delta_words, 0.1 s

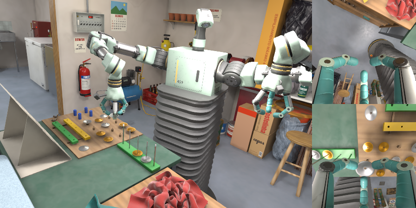R -162 447 954, -1 100 0, -23 0 97, 38, tips 0 -24 133, 24 14 132, -24 14 132. L 423 291 727, 0 100 0, -99 0 -11, 31, tips 0 23 132, 20 -12 133, -20 -12 133. Base. Camera 1410, 3 36 93, 100 -8 0

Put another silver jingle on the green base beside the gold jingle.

R right 49 near 40 tipaway 0 close 15t500504498i496498498m504498498 L right 0 open 1t500500500i500500500m500500500 B500500500
